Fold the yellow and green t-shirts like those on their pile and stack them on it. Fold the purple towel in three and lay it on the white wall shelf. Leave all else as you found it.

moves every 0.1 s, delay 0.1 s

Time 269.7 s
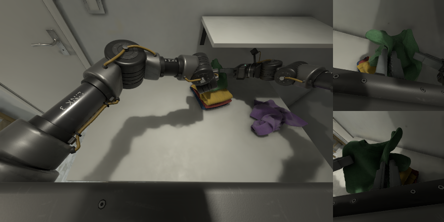C554 R579606398429541557568524569006e639553298 L554601390526541588596476483006e474550326 E500554

L499498500
L499499500
hold
hold
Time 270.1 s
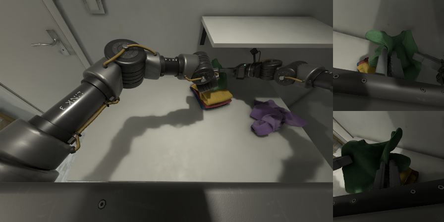C554 R579606398429541557568524569006e639553298 L553601390526541588596476483006e474550326 E500554

hold
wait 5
R500501499 L499503499
R500502499 L499506498
R500503498499501499500 L499509498499499500500
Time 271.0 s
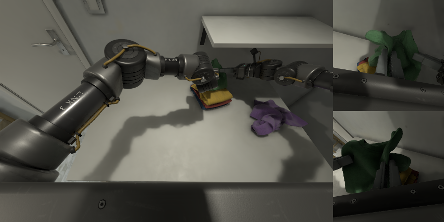C554 R579607398429541557568524569006e639553298 L553602390526541588596476483006e473551326 E500554

R500503497 L499510497
R500504496499501499500 L499510495498500500500
R501505494498501499500 L499509494497500499500
R502505492497501498500 L501509492496500499500
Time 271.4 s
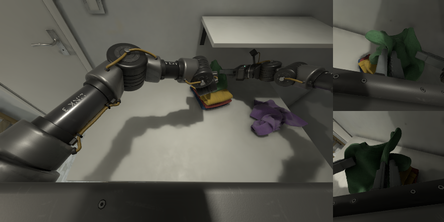C554 R579608397430542557570524567006e639553297 L553606388525542587596476484006e473553326 E500554

R503506490496501497500 L502509490496499499500
R503507489495501497500 L504507489495499499500
R503506488495501498500 L504507489494499499500
R503505489495501498500 L503508489494499499500
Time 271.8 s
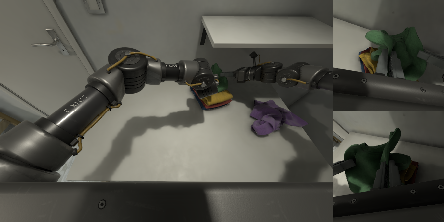C554 R580611392433549556572526564006e641551295 L554610384525549584595473487006e474556325 E500554

R503506489495501497500e503491496 L503508489495499499500
R503506490495501497500 L503507489495500499500
R503506490495501497500 L503507489495500499500
R503506490495501497500 L503507490495499499500
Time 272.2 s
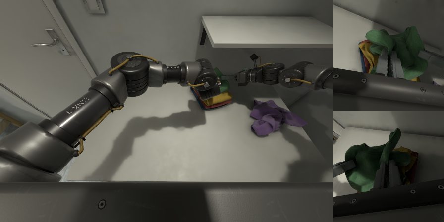C554 R582614388436555553574528561006e642548294 L555613380525554580595471490006e475558325 E500554

R502506490495501498500 L504506490495499498500
R502505492496501498500 L503505492496500499500
R502504494497501498500 L501504494496500499500
L500503496
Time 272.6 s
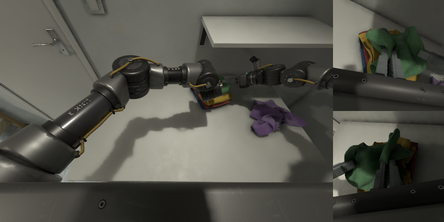C554 R583616385438559551576529558006e643547293 L557615376526558577595469492006e476560324 E500554

R500501498
L500500500
hold
hold
hold
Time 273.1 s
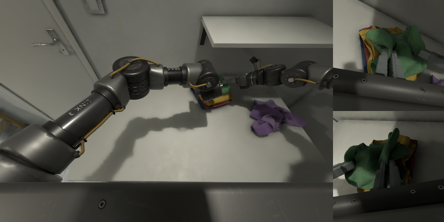C554 R583616384438560551576529558006e643547293 L557615376526559576595468493006e476560324 E500554

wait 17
R500499500499502499500 L500499499498501499500
R500498499499504499500 L500498499496501497500
R500497499498506498500 L500496499495502495500
R500497498498507498500 L500497499494503494500
R500496499497508497500 L500496499492503493500
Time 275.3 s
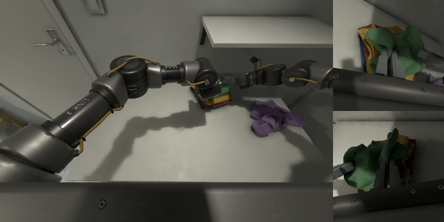C554 R583616384443562553580529552006e643546292 L557615375530562573593464492006e472560326 E500554

R500496499497508497500 L500496499491503492500
R500495499497508497500 L500496499491504492500
R500496498497509497500 L500496499491504492500
R500495499497509497500 L500495498492504492500
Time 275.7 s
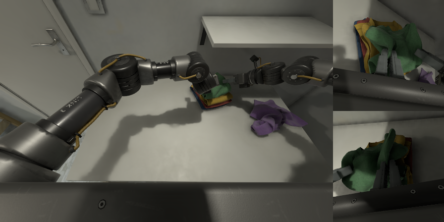C554 R583614383453567557587528540006e643543292 L557613375542567561587452494006e465560329 E500554

R500496499497509497500 L500495498492503493500
R500496499497508497500 L500497499492503493500
R500496499497507498500 L500497499493503494500
R500497499498505498500 L500498499495502495500
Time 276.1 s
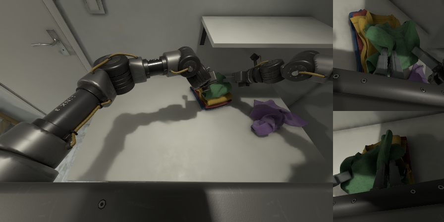C554 R583613383461571559592526530006e642540293 L557612375549569553583444496006e460562330 E500554

R500498499499504498500 L500497499496502496500
hold
R500499500
hold
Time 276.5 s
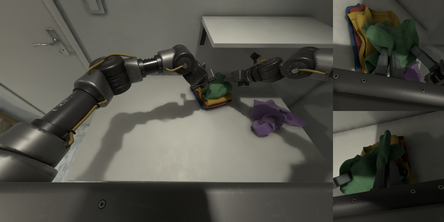C554 R583612383465572560594525525006e642539293 L557611374554569549580440496006e458562331 E500554

hold
R500500499500501500500
hold
hold
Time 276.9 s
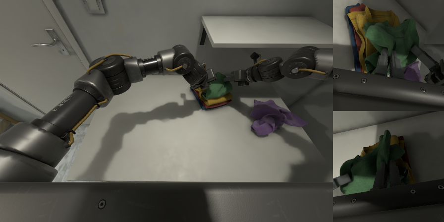C554 R583612382465572560594525525006e642539293 L557611374554569549580440496006e458562331 E500554

hold
R499499500500500501500 L500499500
R499497500501498503500 L500495500503500500500
R500494500503496506500 L500490500506500501500
R501490500504494508500e509505488 L500485499509500502500
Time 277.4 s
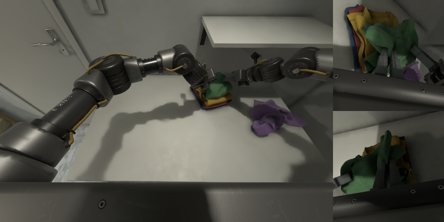C554 R583611382461570560592528528006e643541292 L557609374553567552580441494006e458561331 E500554

R501488500505493509500e509505487 L500483499511500503500e501485501
R500488500506493510500e509508487 L500483499512500503500e501486501
R500490500507493510500e509512488 L500485500512500503500
R499493501507495508500e506510492 L500490501512500504500
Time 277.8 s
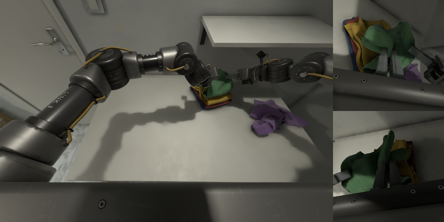C554 R583606383446559560584537539006e647543287 L557602374551560562583446485006e458556331 E500554

R499497503506496506500 L499495504511500504500
R496499508506497504500 L497497509511500504500
R495500514506497503500 L494499515510499504500
R493500518506498502500 L493499518509498504500
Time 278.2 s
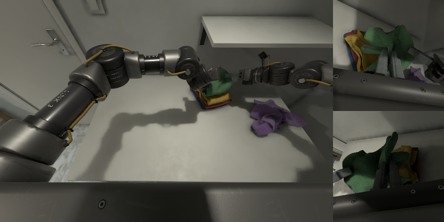C554 R582605386440550562580538547006e646547288 L556601378547553571586454477006e459554331 E500554

R494500519506498502500 L493500519508498504500
R494501518505499501500 L494500517506499503500
R495501516504499501500 L494500516505499502500
R494500515503499500500 L494500516504499502500
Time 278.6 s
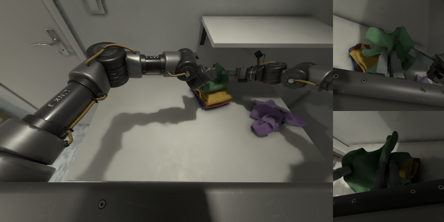C554 R580606393437544564578537551006e643550293 L554601385543548576588460475006e459553331 E500554

R495501515503499500500 L494500515503499502500
R496500513 L496500512502500501500
R497501509502500501500 L497500509502500501500
R498501504 L498500505
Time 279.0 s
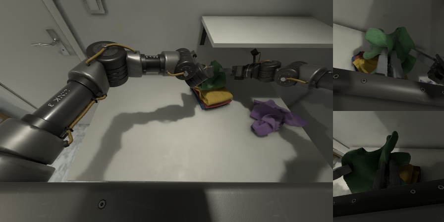C554 R578606398437542565577535553006e640552297 L552601390542546578589463474006e459553331 E500554

hold
hold
R500499500
hold
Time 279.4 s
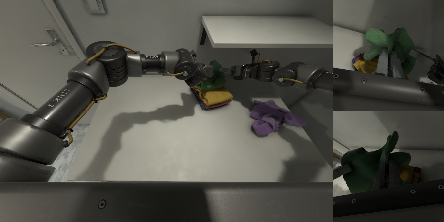C554 R578606399437541565577535553006e640552297 L552601391542546578589463474006e459553331 E500554

hold
hold
hold
hold
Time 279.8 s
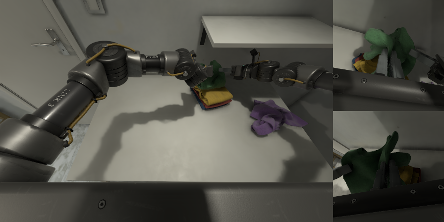C554 R578606399437541565577535553006e640552297 L552601391542546578589463474006e459553331 E500554

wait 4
R499500500499499500500 L500500500497500498500
R500501499 L500501500494500497500
R500501499498499500500 L499502500491501496500
R500501499 L500503499489502495500
